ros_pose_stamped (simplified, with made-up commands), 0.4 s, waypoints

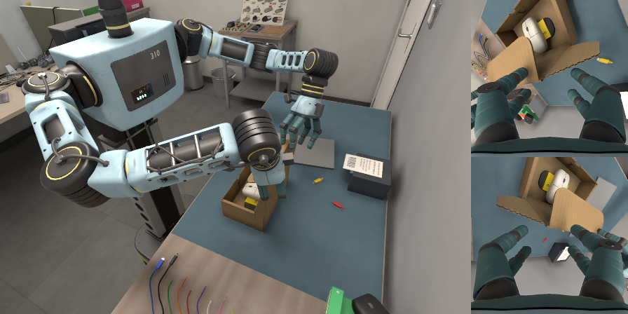R 557 -56 1027, -5 46 -89, -52 75 42, 60, tips 19 -38 131, 19 38 131, -19 38 131, -19 -38 131. L 540 131 997, 0 -45 -89, 40 82 -41, 60, tips 19 38 131, 19 -38 131, -19 -37 131, -19 38 131. Base. Camera 727 -430 1467, -44 60 -67, 83 55 -6
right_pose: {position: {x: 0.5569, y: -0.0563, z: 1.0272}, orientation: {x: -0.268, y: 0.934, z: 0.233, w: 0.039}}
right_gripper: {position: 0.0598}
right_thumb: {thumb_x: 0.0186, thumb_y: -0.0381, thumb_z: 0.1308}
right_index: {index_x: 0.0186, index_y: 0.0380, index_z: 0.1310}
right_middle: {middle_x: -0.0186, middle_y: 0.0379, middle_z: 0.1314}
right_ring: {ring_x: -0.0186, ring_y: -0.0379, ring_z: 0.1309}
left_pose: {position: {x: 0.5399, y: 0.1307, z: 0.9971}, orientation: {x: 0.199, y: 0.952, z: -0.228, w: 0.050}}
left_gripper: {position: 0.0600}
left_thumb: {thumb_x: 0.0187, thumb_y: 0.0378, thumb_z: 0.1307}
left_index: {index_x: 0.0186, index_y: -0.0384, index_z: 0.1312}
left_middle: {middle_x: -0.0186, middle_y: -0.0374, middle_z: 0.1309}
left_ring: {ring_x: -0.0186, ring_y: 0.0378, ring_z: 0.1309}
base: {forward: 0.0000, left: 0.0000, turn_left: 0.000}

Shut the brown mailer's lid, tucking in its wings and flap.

right_pose: {position: {x: 0.5576, y: -0.0572, z: 0.9967}, orientation: {x: -0.281, y: 0.932, z: 0.226, w: 0.034}}
right_gripper: {position: 0.0607}
right_thumb: {thumb_x: 0.0186, thumb_y: -0.0387, thumb_z: 0.1310}
right_index: {index_x: 0.0186, index_y: 0.0386, index_z: 0.1307}
right_middle: {middle_x: -0.0186, middle_y: 0.0382, middle_z: 0.1314}
right_ring: {ring_x: -0.0186, ring_y: -0.0386, ring_z: 0.1311}
left_pose: {position: {x: 0.5404, y: 0.1302, z: 0.9972}, orientation: {x: 0.198, y: 0.953, z: -0.225, w: 0.050}}
left_gripper: {position: 0.0436}
left_thumb: {thumb_x: 0.0187, thumb_y: 0.0382, thumb_z: 0.1306}
left_index: {index_x: 0.0186, index_y: -0.0328, index_z: 0.1318}
left_middle: {middle_x: -0.0186, middle_y: -0.0369, middle_z: 0.1309}
left_ring: {ring_x: -0.0186, ring_y: 0.0380, ring_z: 0.1309}
base: {forward: 0.0006, left: 0.0003, turn_left: 0.000}
